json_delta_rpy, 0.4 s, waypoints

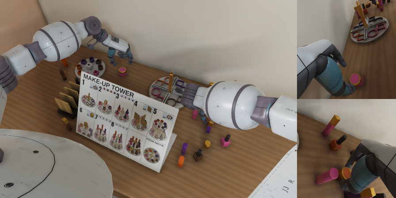R 746 -189 35, -9 -17 -98, 82 -58 3, 20, tips 21 29 153, 23 85 155, 8 54 92. L 868 326 78, 1 -3 -100, -49 87 -3, 37, tips 21 -19 153, 21 -97 154, 9 -54 93. Base. Camera 134 -163 923, 54 25 -80, 40 -91 -1

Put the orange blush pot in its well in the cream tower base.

{"right": {"position": {"x": 5.5, "y": 4.6, "z": 28.5}, "grip": 0.03, "thumb": {"thumb_x": 1.0, "thumb_y": 18.9, "thumb_z": -4.3}, "index": {"index_x": 2.1, "index_y": -17.8, "index_z": -4.2}, "middle": {"middle_x": 0.1, "middle_y": -0.7, "middle_z": -6.7}}, "left": {"position": {"x": -0.2, "y": -0.2, "z": 0.3}, "thumb": {"thumb_x": 0.1, "thumb_y": -0.1, "thumb_z": 0.0}, "index": {"index_x": -0.4, "index_y": -0.2, "index_z": 0.1}, "middle": {"middle_x": 0.0, "middle_y": 0.0, "middle_z": 0.1}}, "base": {"forward": 0.1, "left": -0.4, "turn_left": 0.0}}
